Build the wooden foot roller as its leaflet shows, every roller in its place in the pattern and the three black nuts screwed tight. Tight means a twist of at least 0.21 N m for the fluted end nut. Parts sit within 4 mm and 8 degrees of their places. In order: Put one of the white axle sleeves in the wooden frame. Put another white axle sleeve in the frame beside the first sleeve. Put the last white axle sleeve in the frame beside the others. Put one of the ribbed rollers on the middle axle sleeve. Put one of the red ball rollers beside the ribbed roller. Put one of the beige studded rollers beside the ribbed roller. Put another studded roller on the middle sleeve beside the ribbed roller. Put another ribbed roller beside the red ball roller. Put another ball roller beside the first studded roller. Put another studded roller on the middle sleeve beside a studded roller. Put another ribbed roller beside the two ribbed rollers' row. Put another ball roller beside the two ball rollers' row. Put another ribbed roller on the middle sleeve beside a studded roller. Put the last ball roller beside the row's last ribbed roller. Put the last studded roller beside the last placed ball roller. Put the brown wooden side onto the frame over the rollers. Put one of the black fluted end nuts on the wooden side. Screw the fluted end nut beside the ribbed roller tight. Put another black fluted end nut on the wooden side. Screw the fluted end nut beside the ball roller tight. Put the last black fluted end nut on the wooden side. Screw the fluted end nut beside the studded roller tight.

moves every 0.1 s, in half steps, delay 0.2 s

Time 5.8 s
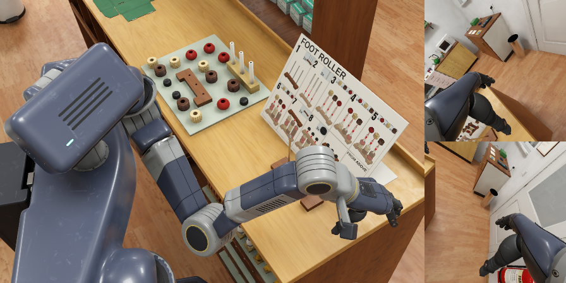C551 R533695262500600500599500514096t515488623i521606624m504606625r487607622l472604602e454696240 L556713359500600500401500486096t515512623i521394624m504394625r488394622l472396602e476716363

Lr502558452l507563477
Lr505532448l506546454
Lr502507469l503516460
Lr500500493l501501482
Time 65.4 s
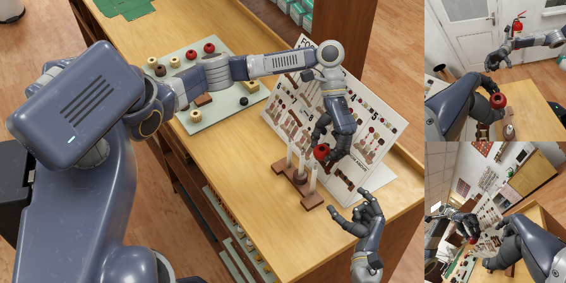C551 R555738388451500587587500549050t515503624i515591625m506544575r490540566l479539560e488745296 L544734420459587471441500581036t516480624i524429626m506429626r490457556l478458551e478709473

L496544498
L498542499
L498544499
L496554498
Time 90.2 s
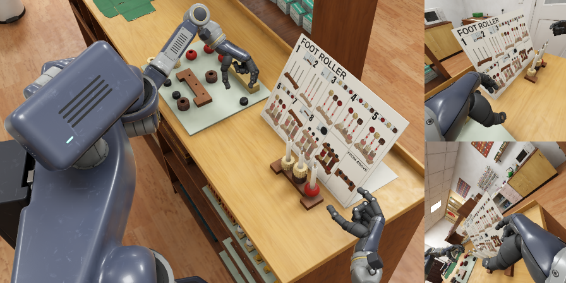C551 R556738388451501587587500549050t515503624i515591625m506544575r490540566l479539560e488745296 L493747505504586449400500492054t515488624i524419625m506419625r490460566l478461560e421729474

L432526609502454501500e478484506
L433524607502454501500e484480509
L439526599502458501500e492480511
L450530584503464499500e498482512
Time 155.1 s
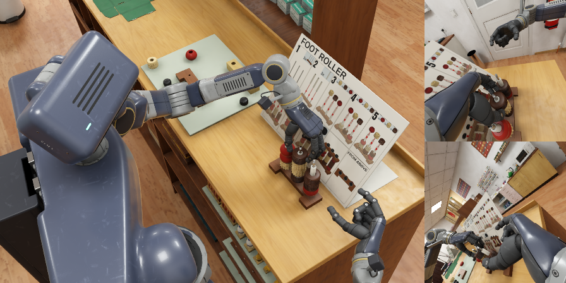C551 R556738387451500587587500549050t515503624i515591625m506544575r490540566l479539560e485751305 L534746433485597479417500556043t515482624i524425625m507424625r490459561l478461555e451727471

L487414516500494500500t500504500i500496500m500496500l500500503
L468442551497480501500t500506500i500494500m500494500r500500502
L447482589495464502500t500505500r500499501e430516523
L434508608495456502500r500499501l501500501e407532516
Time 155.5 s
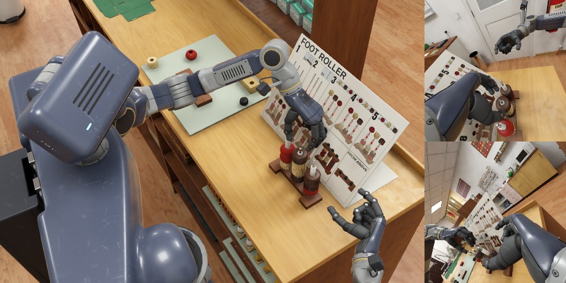C551 R556738387451500587587500549050t515503624i515591625m506544575r490540566l479539560e485751305 L531732438487596477414500550049t515485624i524421625m507421625r490461565l478460559e451722475

L433518611495456502500e409536503
L433520610493456501500e415534493
L436520609496458500500
L437520607496458500500
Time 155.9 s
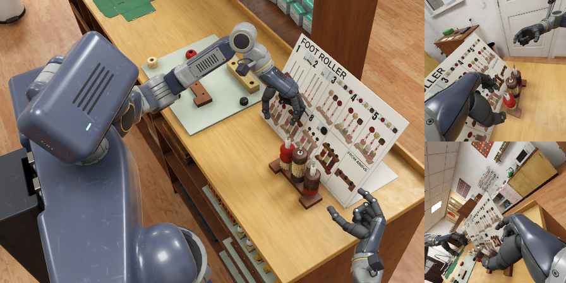C551 R556738387451500587587500549050t515503624i515591625m506544575r490540566l479539560e485752305 L519734459494595470403501523054t515488624i524419625m507418625r490460566l479460560e431730476

L435520606495456502500
L434520608495456502500e447514485
L434520608495456502500e452508488
L434520608495456502500e460506490
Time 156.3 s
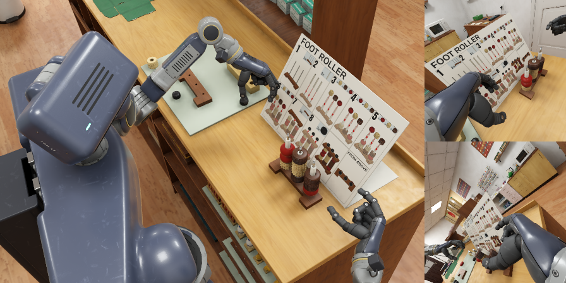C551 R556738387451500587587500549050t515503624i515591625m506544575r490540566l479539560e485752305 L504739485507594465401502486054t515488624i524419625m507418625r490460566l479460560e417735471

L435520606496456500500e467506489
L435520606496456498500e471504491
L435518606497456496500e474502493
L434518605497456496500e480498496
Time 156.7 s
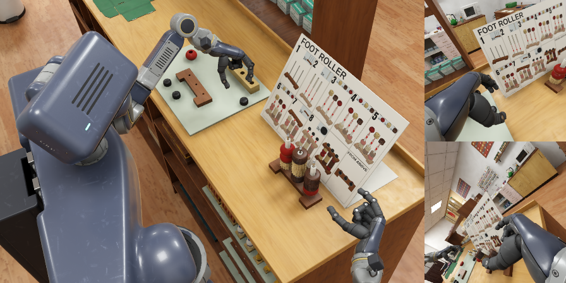C551 R556738387451500587587500549050t515503624i515591625m506544575r490540566l479539560e485752305 L492743506517592465409501458054t515488624i524419625m507418625r490460566l479460560e409736469

L435518603497456496500e485496499
L435520603497456496500e487494502
L435520603497456496500e489490508
L435520603498456495500e493486512
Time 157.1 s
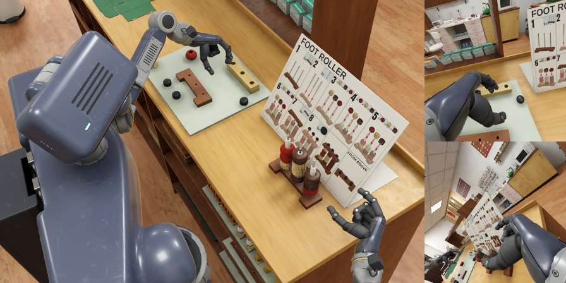C551 R556738387451500587587500549050t515503624i515591625m506544575r490540566l479539560e485752305 L478748529531590470428501430054t515488624i524419625m507418625r490460566l479460560e405735468

L436518604498456495500e496484516
L436518604497456496500e500478521
L438518601497456496500e504474525
L446522591497460496500e507474524
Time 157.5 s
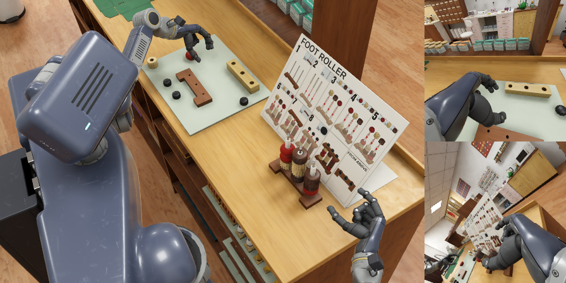C551 R556738387451500587587500549050t515503624i515591625m506544575r490540566l479539560e485752305 L462753556543588481459501409054t515488624i524419625m507418625r490460566l479460560e404731472

L454526575499466497500e509478521
L472530546501478498500
L489530519503490499500
L499520502
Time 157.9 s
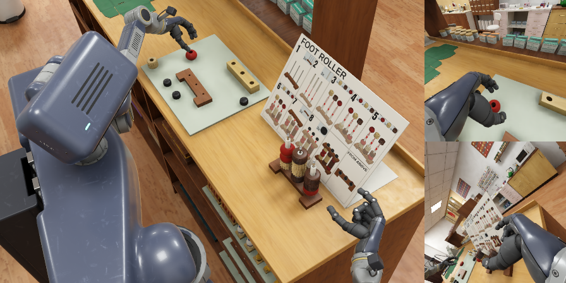C551 R556738388451500587587500549050t515503624i515591625m506544575r490540566l479539560e485752305 L453758572549587490481500402054t515488624i524419625m507418625r490460566l479460560e406726476

hold
hold
hold
hold
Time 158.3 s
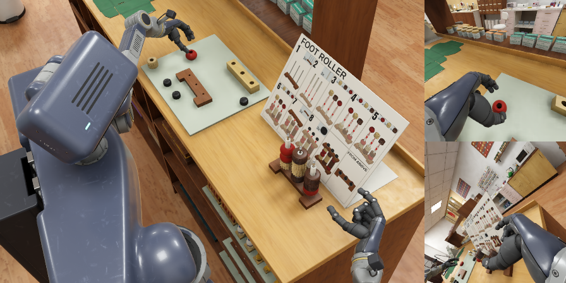C551 R556738388451500587587500549050t515503624i515591625m506544575r490540566l479539560e485752305 L452762573549587492483501401054t515488624i524419625m507418625r490460566l479460560e406727476

hold
hold
L502496496
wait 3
L497514496
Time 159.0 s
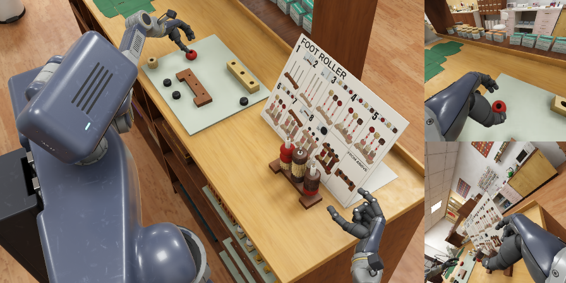C551 R556738388451500587587500549050t515503624i515591625m506544575r490540566l479539560e485752305 L453762573549587492483501401054t515488624i524419625m507418625r490460566l479460560e406727476

L497532496498500499500
L499540497
L499538497t500495500i500504500m500504500
L499534497t500488500i500512500m500512500
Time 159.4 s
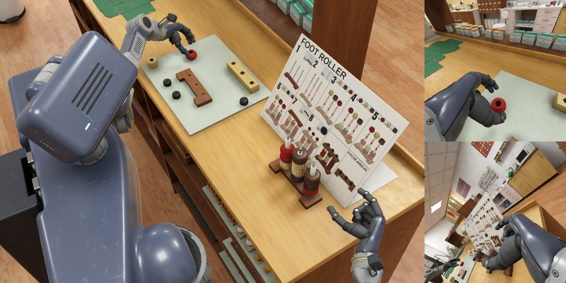C551 R556738388451500587587500549050t515503624i515591625m506544575r490540566l479539560e485752305 L452769573550586491483500401054t515488624i524419625m507418625r490460566l479460560e408728476

L500526496t501490499i499504500m500504499r500500499l500500499
L499514497t500499500i500502500m500502500r500500501l500501500
Lt500499500i500501500m500502500
Lt500485497i499510499m499511498r500500499l500500499
